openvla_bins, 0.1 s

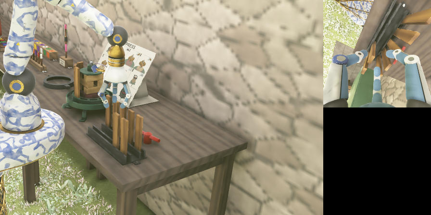R -175 -18 1459, -8 91 39, 79 -18 58, 50, tips 0 -33 146, 28 17 146, -28 16 146. Base. Camera 764, 8 -92 -39

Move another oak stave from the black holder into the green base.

130 133 125 128 128 128 89 128 128 128 128 128 128 128 128 128 128 128 128
